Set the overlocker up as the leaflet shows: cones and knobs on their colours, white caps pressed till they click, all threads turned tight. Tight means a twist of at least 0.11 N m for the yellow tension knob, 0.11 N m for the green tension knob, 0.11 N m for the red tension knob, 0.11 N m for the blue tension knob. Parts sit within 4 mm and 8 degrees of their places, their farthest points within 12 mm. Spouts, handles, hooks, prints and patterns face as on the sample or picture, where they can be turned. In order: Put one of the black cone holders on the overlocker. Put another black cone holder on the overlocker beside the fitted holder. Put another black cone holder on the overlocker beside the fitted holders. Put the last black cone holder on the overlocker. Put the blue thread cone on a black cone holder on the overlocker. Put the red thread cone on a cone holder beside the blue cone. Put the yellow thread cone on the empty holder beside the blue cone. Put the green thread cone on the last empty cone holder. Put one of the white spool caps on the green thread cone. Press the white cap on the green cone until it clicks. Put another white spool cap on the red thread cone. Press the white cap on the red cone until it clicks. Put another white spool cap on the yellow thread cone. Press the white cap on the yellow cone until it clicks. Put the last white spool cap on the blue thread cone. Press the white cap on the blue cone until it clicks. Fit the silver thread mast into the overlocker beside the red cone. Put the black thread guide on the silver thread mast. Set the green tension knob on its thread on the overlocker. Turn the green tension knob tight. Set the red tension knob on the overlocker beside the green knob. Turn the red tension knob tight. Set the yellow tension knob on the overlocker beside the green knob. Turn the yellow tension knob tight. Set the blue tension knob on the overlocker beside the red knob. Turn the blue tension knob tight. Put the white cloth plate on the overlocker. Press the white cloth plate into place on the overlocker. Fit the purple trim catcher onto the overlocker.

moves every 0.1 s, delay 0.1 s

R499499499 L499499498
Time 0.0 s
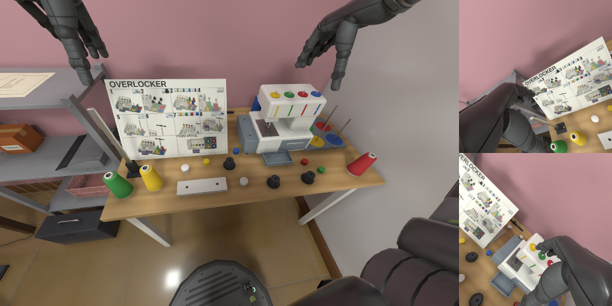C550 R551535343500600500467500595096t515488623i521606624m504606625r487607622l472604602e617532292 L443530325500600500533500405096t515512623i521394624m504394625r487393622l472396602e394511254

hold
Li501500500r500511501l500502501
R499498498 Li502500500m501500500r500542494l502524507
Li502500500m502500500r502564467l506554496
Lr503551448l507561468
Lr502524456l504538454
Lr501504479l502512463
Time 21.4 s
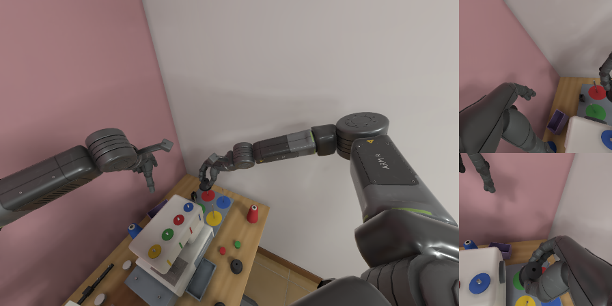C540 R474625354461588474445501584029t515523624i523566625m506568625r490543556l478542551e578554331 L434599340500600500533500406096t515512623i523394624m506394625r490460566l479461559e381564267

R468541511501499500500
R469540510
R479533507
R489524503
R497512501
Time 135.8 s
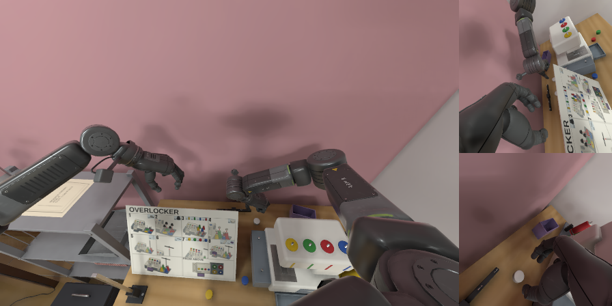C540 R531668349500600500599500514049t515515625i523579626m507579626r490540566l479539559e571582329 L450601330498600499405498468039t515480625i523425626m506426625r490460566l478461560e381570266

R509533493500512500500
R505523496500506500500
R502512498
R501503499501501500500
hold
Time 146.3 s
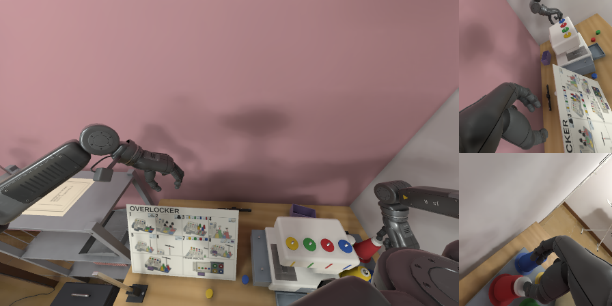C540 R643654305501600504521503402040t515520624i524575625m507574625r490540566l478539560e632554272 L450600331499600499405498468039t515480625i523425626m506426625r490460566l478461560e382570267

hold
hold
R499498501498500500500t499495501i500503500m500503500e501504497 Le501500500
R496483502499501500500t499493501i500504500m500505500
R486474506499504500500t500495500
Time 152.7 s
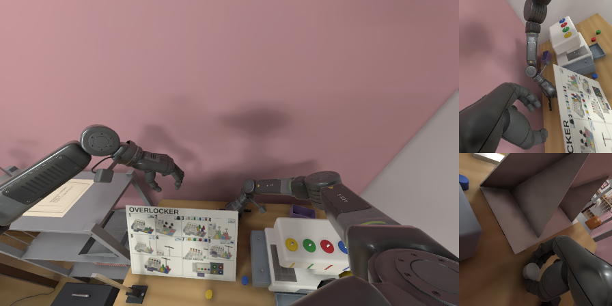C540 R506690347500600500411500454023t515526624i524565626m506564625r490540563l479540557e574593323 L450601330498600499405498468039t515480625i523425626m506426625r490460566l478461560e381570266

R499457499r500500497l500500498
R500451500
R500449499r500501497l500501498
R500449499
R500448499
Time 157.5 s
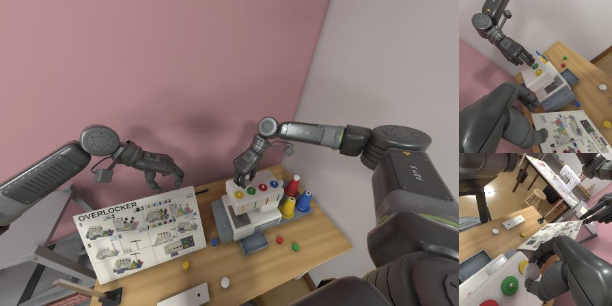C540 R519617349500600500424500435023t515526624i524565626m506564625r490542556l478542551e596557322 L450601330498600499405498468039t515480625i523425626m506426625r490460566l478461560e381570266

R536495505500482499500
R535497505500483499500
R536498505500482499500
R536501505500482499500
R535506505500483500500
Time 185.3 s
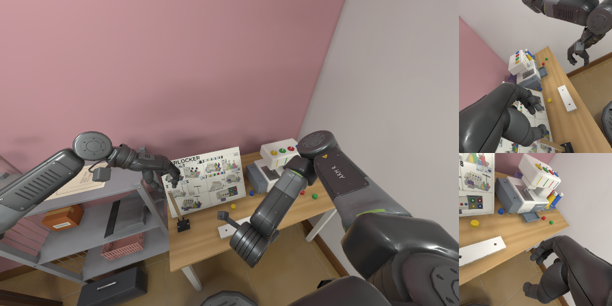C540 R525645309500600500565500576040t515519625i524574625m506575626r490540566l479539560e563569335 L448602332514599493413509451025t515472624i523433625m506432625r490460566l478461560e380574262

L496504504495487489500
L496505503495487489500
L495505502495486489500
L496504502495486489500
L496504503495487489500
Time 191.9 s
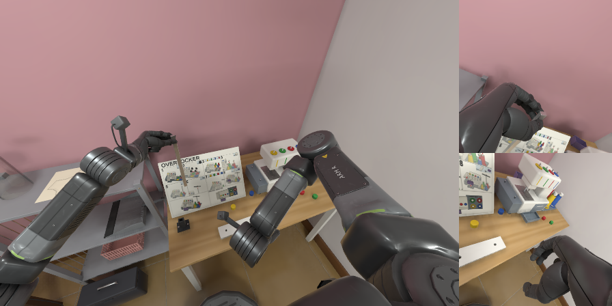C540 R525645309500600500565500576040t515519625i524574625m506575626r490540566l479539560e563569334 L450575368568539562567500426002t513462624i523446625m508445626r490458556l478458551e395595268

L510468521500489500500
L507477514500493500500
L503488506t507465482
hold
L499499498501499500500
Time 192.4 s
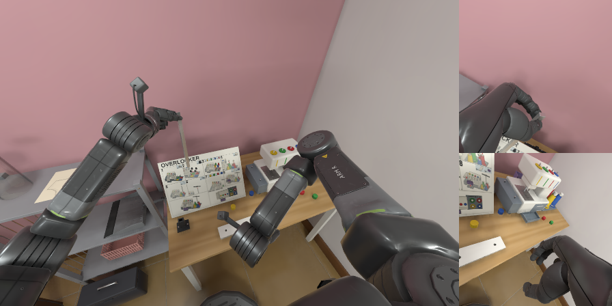C540 R525645309500600500565500576040t515519625i524574625m506575626r490540566l479539560e562569334 L454562377559540570577499436001t511462624i520446625m508445626r490457556l478458551e402589278

hold
Lt508465482m497519488
hold
hold
hold
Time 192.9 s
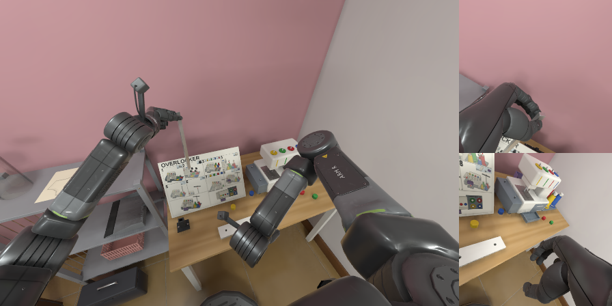C540 R525645309500600500565500576040t515519625i524574625m506575626r490540566l479539560e563569334 L454562377558539571577500437002t512462624i519445625m505445626r490457556l478458551e402589278

Li501518491m500518489
hold
hold
Lt508465482i499517492 B496497497
B485491487
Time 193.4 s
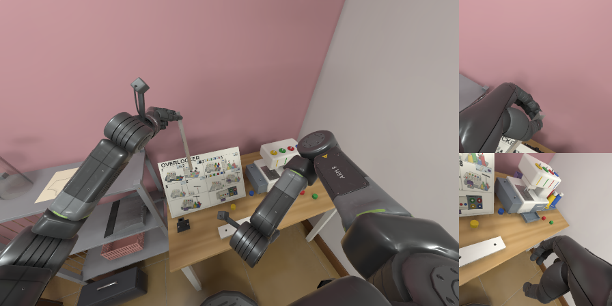C540 R525645309500600500565500576040t515519625i524574625m506575626r490540566l479539560e563569334 L454562377558539571577500437002t513462624i521445625m505445626r490457556l478458551e403590278

B471484475
B462479467
B461478467
L503497497500500501500 B468481472
B481489483
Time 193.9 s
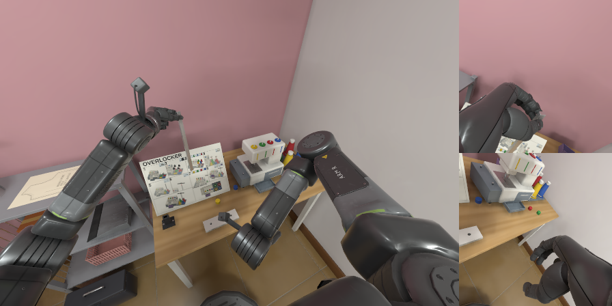C540 R525645309500600501565500576040t515519625i524574625m506575626r490540566l479539560e564569333 L454561376558539571577501436002t513462624i522445625m505446625r490457556l478458551e403589279

B495495492
B505493488
B509485474
B510476459
B510468447
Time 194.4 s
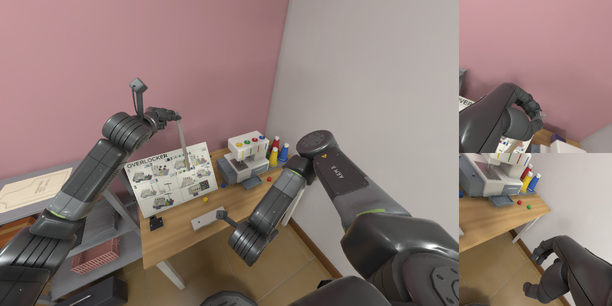C540 R526645310501600501565499576040t515519625i524574625m506575626r490540566l479539560e570569334 L454563377559539571577499436002t513462624i522445625m505446625r490457556l478458551e408589282

B512462438
B513459432
B514456428
B514457428
B514459431
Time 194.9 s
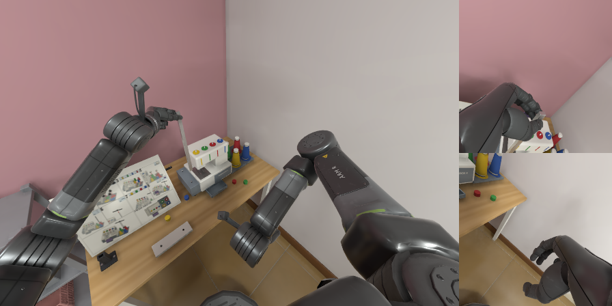C540 R525645309500600500565500576040t515519625i524574625m506575626r490540566l479539560e562569334 L454562377558540571577500436002t513462624i522445625m505446625r490457556l478458551e402589278

B513461435
B511467445
B509473454
B507480467
B504488481
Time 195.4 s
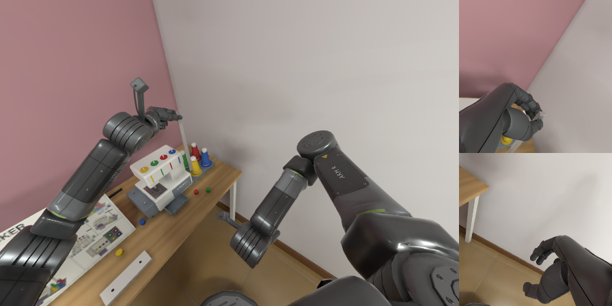C540 R525645308500600500565500576040t515519625i524574625m506575626r490540566l479539560e561569333 L454562376558540571577501436002t513462624i522445625m505446625r490457556l478458551e401589277

B502498494
B506505498
B515511497
Lt508465482i498516493m499519489 B524516495
B531521493
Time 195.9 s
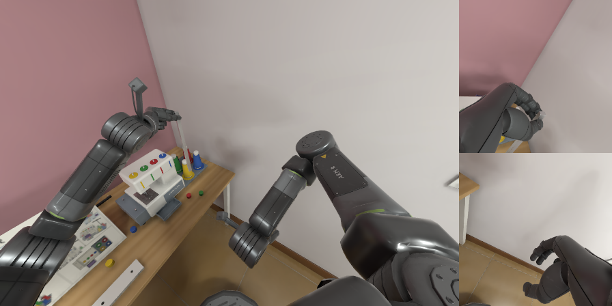C540 R524645310500600501565500576040t515519625i524574625m506575626r490540566l479539560e561569336 L453562377558539571577501436002t513462624i522445625m505446625r490457556l478458551e400590280

B539526491
B545530489
Li499518492 B550533488
B552535488
B554537487
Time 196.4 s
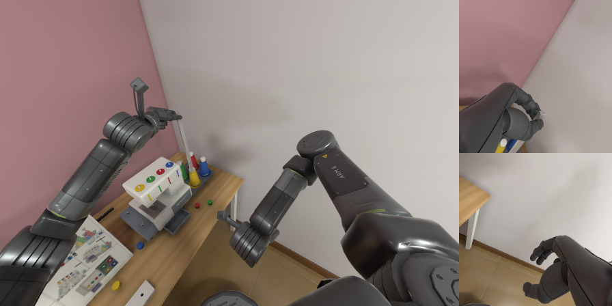C540 R525645309500600500565500576040t515519625i524574625m506575626r490540566l479539560e560569336 L453562377558540571577500436002t514462624i519445625m507446625r490457556l478458551e399589281

Li501519492 B555537487
B555537487
Lt505465482i499518492 B552535488
Lt502464481i493509496 B549532488
Lt505463481i494507497m497520488 B544529489
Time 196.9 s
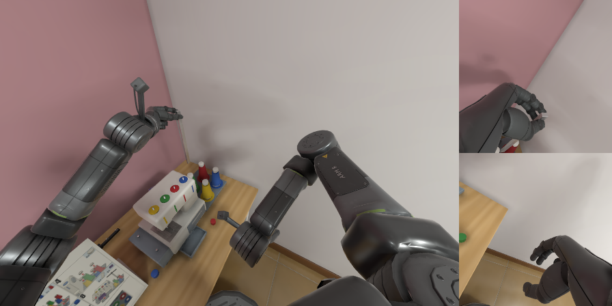C540 R525645309500600500565500576040t515519625i524574625m506575626r490540566l479539560e563569334 L454563377558540571577500436001t516464625i528448625m507446626r490457556l478458551e403589278

Li496513494m498519488 B539526491
Lt504465482i496516493 B531521493
B524516494
Lt503466482i496517492m499517490 B515511496
B507505498
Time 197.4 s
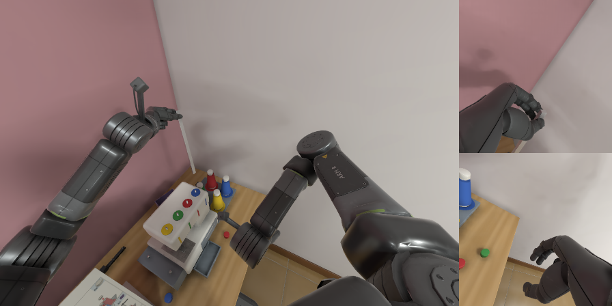C540 R526645308500600500565500576040t515519625i524574625m506575626r490540566l479539560e564569333 L454563376559539571577500436002t517462624i524444626m505446625r490457556l478458551e403589277

hold
Li498518492m498518489
hold
hold
Lt502465482i496516493m498518490
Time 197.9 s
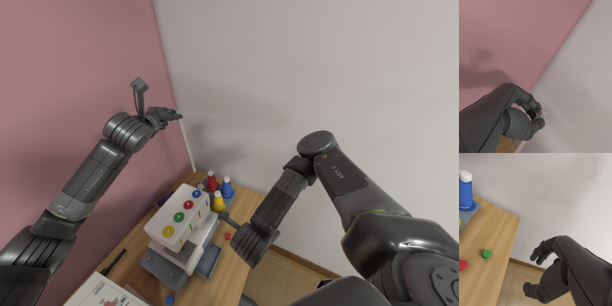C540 R525645309500600500565500576040t515519625i524574625m506575626r490540566l479539560e562569335 L454562377558540571577501436001t517462624i524445625m506446625r490457556l478458551e402589279

hold
hold
hold
hold
hold
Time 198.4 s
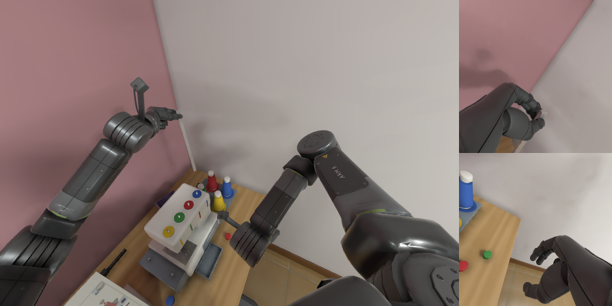C540 R525645309500600500565500576040t515519625i524574625m506575626r490540566l479539560e563569334 L454562377558540571577500436002t517462624i523444625m507446625r490457556l478458551e402589278

L500498499e493490500
L500497499t501466482m497518489e484479499
Le481473498
Le482473497
Le484472497
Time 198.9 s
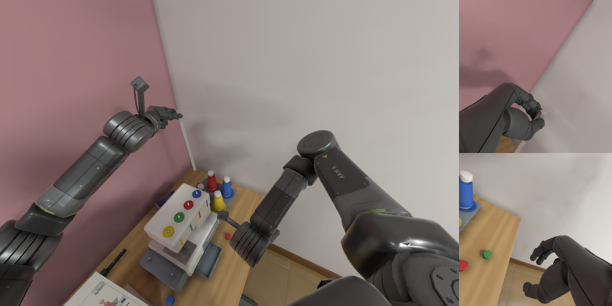C540 R525645309500600500565500576040t515519625i524574625m506575626r490540566l479539560e563569334 L454562377558540571577500436002t517462624i523444625m507446625r490457556l478458551e395579277

Le486473497
hold
hold
L500499499
hold
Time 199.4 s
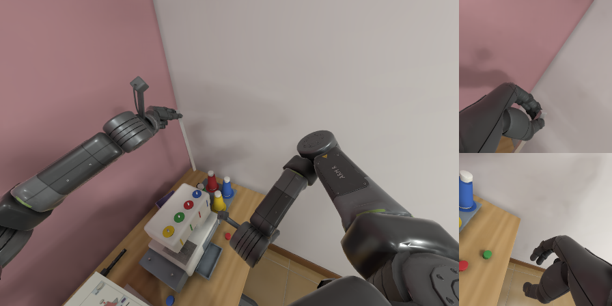C540 R525645309500600500565500576040t515519625i524574625m506575626r490540566l479539560e563569334 L454562377558540571577500436002t517462624i523444625m507446625r490457556l478458551e392572277

hold
L501508501500499500500t500466482
L501519505500497500500e505509502
L501532510500494500500e509515503
L501541513500492500500e514522504
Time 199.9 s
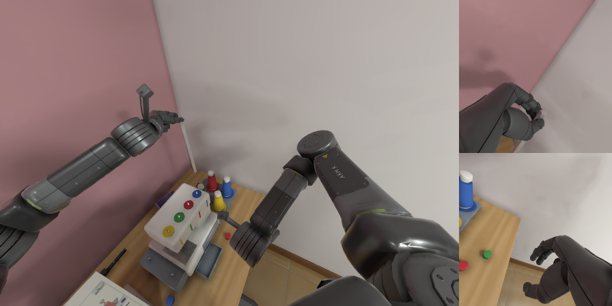C540 R525645309500600500565500576040t515519625i524574625m506575626r490540566l479539560e563569334 L454570380555540574580500440002t516462624i523444625m507446625r490457556l478458551e394576278

L503546514500492500500e518526504
L503546514501492500500e520526504
R500499499 L502546514501492500500e521525504
L502546513500492500500e523523504
L502540510500493500500e520519503
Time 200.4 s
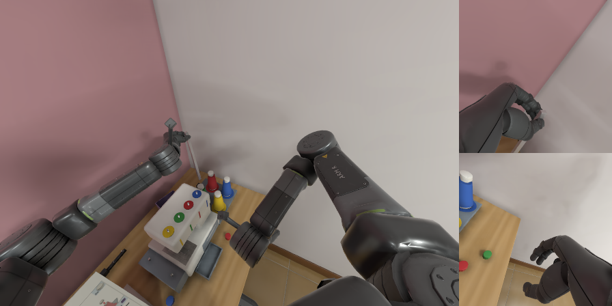C540 R525645309500600500565500576040t515519625i524574625m506575626r490540566l479539560e563569334 L455596389543540581588500453002t516462624i523444625m507446625r490457556l478458551e405590280

L501531507501495500500e515514501
L500523503
L500515500
L500511499
L499508499
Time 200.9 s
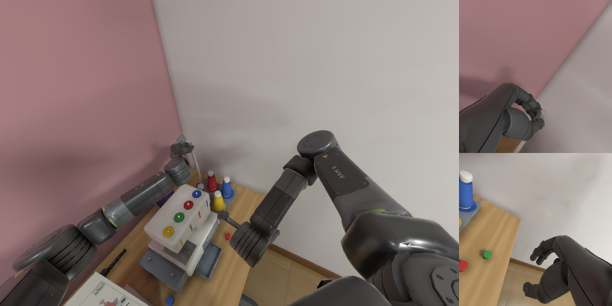C540 R525645309500600500565500576040t515519625i524574625m506575626r490540566l479539560e563569334 L455608391540539583590501456002t516462624i523444625m507446625r490457556l478458551e409595279

Lt499466482
hold
L500498498
hold
hold
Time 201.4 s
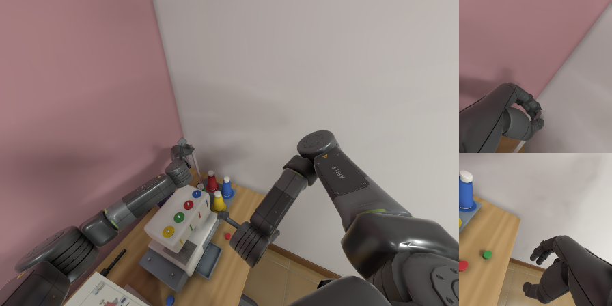C540 R525645309500600500565500576040t515519625i524574625m506575626r490540566l479539560e563569334 L455610391540539583590501456002t516462624i523444625m507446625r490457556l478458551e410596279

hold
L499498499
L498498499
hold
L499498499
hold
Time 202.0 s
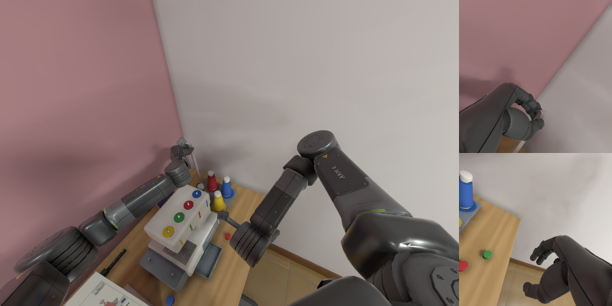C540 R525645309500600500565500576040t515519625i524574625m506575626r490540566l479539560e563569334 L454610391540539583590501456002t516462624i523444625m507446625r490457556l478458551e410596279

hold
hold
L500500499501500502500
L501501499502500503500
L501502499503500504500
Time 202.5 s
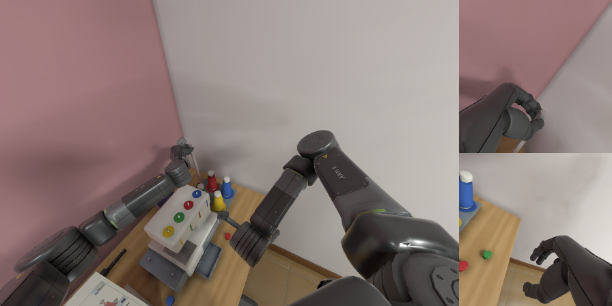C540 R525645309500600500565500576040t515519625i524574625m506575626r490540566l479539560e563569334 L454610391539539583590503456002t516462624i523445625m507446625r490457556l478458551e410596279

L500501499503499505500
L500501498502499504500
L500501498501500502500
hold
L499499499
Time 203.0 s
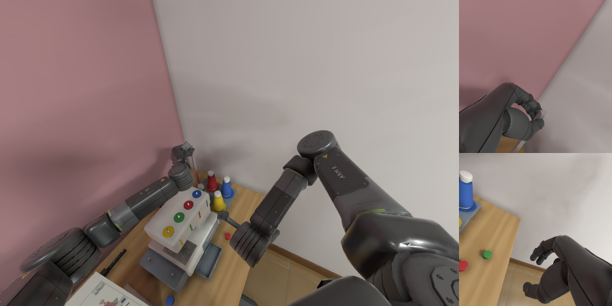C540 R525645309500600500565500576040t515519625i524574625m506575626r490540566l479539560e563569334 L455611391536538585590510457002t516462624i523444625m507446625r490457556l478458551e411597279

hold
hold
hold
L499499500
L499500500
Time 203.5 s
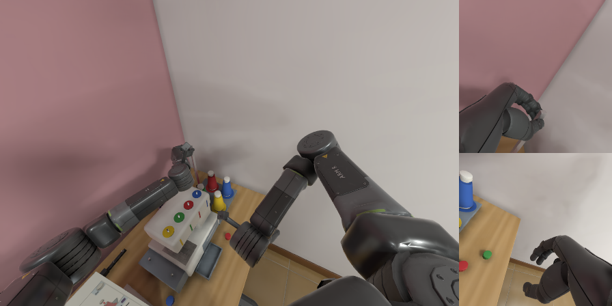C540 R525645309500600500565500576040t515519625i524574625m506575626r490540566l479539560e563569334 L455611391536538585590510457002t516462624i523444625m507446625r490457556l478458551e411597279

L499500500
L500501499
L500501498
L500502498
L499503499t498466483
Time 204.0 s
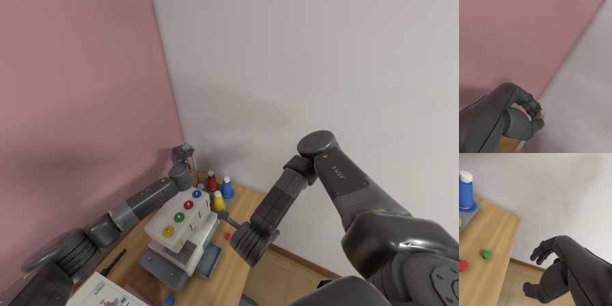C540 R525645309500600500565500576040t515519625i524574625m506575626r490540566l479539560e563569334 L455612392536538585590510457002t516462624i523444625m507446625r490457556l478458551e411598279

hold
hold
hold
L500502499
L500500498e498497501
L499498498
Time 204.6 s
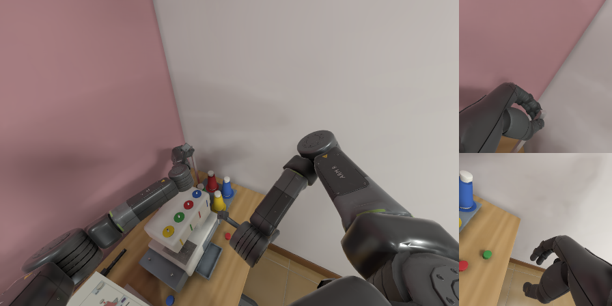C540 R525645309500600500565500576040t515519625i524574625m506575626r490540566l479539560e563569334 L454613392536538585590510457002t516462624i523444625m507446625r490457556l478458551e412598279

L499496499500500500500
L500495499
L500494499
L499495498
hold
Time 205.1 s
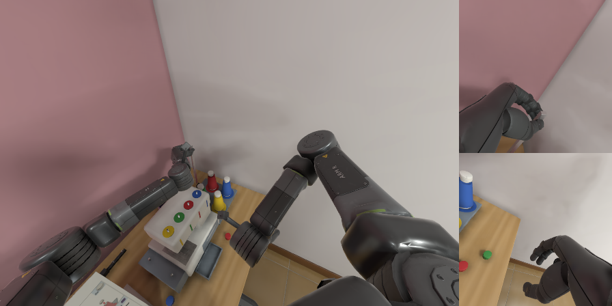C540 R525645309500600500565500576040t515519625i524574625m506575626r490540566l479539560e563569334 L455611392537538585590510457002t515462624i523445625m507446625r490457556l478458551e411597279

hold
hold
L500499499500499499500
hold
L500499498499499498500
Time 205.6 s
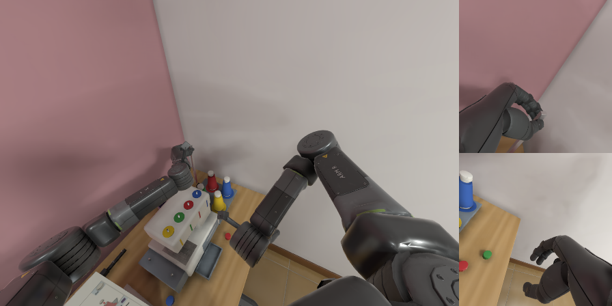C540 R525645309500600500565500576040t515519625i524574625m506575626r490540566l479539560e563569334 L454611392536538585590509458002t515462624i523445625m507446625r490457556l478458551e411597279

L500499498499498497500
L501499498499498497500
L500499498498498498500
hold
hold
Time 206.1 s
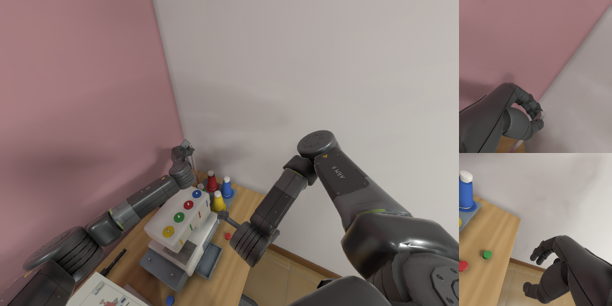C540 R525645309500600500565500576040t515519625i524574625m506575626r490540566l479539560e563569334 L454611391535539585592504460002t514462624i523445625m507446625r490457556l478458551e412597279

Lt500465482i498514494
hold
hold
Li497512495
L500499498
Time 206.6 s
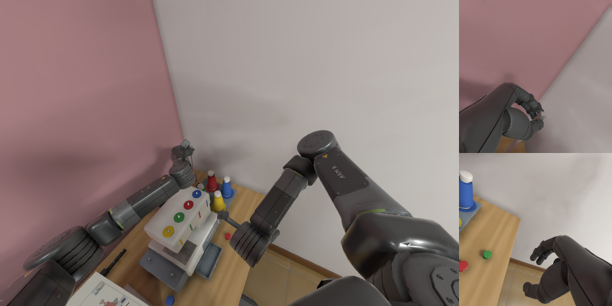C540 R525645309500600500565500576040t515519625i524574625m506575626r490540566l479539560e563569334 L454611391535539585592504460002t514462624i525446625m507445626r490457556l478458551e412597280

L501499498500501499500
L501499498
L501498498500501500500
hold
Lt502465482
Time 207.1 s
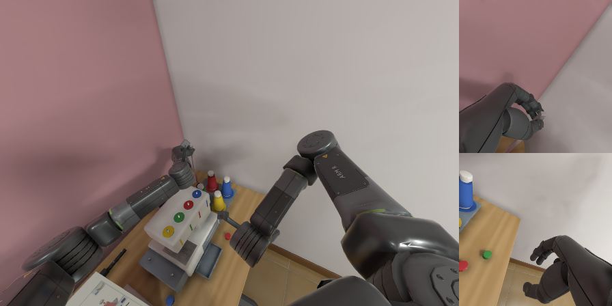C540 R525645309500600500565500576040t515519625i524574625m506575626r490540566l479539560e563569334 L455611391536539585591504459002t514462624i525446625m507445626r490457556l478458551e412597279

hold
hold
Lt500472487i498509497m498516492
L499499499500499499500t499479491i498506497m498512494
L499499499499498498500t499483494i498505498m500509496
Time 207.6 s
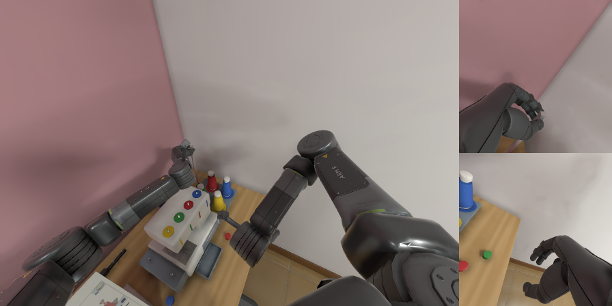C540 R525645309500600500565500576040t515519625i524574625m506575626r490540566l479539560e563569334 L455611391536539585591503460002t513462624i525445626m503445626r490457556l478458551e412597279

L499499499498497497500t500487495i498505498m502506497
L499498499498497497500t499489497
L499499499498497497500t500491497i499504499
Lt500492497m500507497
Lt501492497i499503499m500506497
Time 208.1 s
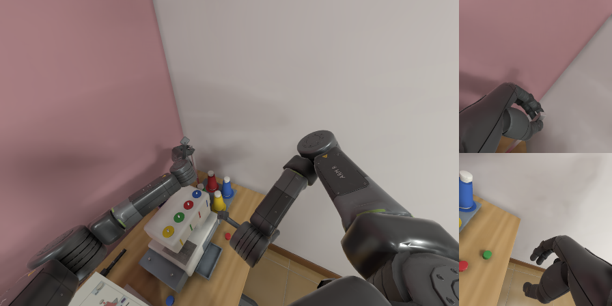C540 R525645309500600500565500576040t515519625i524574625m506575626r490540566l479539560e563569334 L455611391534540585593497464004t513463624i524445626m506444626r490457556l478458551e414597280

L499498498t501492498r500500501
Lt501493498i500502499m500505498l501500501
Lr500501502
Ll501501502
L499498500t501493498
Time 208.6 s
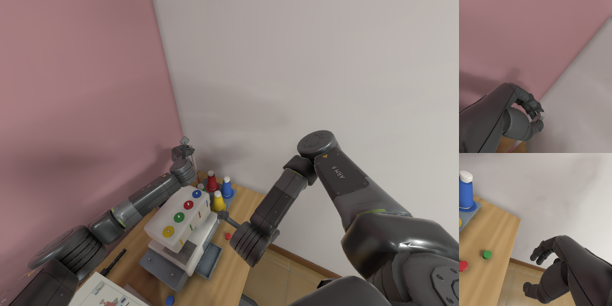C540 R525645309500600500565500576040t515519625i524574625m506575626r490540566l479539560e563569334 L455611391534540585593497464004t513464624i524445625m507444626r490458558l479459552e413597280

L499498501r500500501
L499498502
L499498502t502493498
L499498501500501500500
L499498500
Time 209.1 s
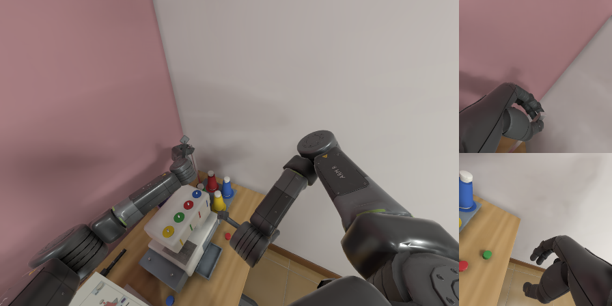C540 R525645309500600500565500576040t515519625i524574625m506575626r490540566l479539560e563569334 L454611393534540585593498464004t514464625i524445625m507445626r490458558l479459553e414597281

hold
hold
hold
hold
L500499498501501501500
